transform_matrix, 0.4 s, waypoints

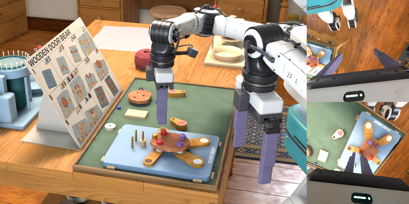R 447 -245 900, 0 0 -100, 12 99 0, 21. L 357 178 1020, 0 0 -100, 0 100 0, 128. Camera 750 1000 1601, -19 -87 -45, -98 21 1
right matrix: -0.993 0.119 0.002 0.447 0.119 0.993 0.003 -0.245 -0.002 0.003 -1.000 0.900; gripper: 0.021
left matrix: -1.000 -0.001 -0.002 0.357 -0.001 1.000 -0.001 0.178 0.002 -0.001 -1.000 1.020; gripper: 0.128

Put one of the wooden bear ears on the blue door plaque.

right matrix: -0.813 0.583 0.000 0.395 0.583 0.812 0.003 -0.303 0.002 0.002 -1.000 0.897; gripper: 0.048
left matrix: -1.000 -0.001 -0.001 0.357 -0.001 1.000 0.000 0.178 0.001 0.000 -1.000 1.020
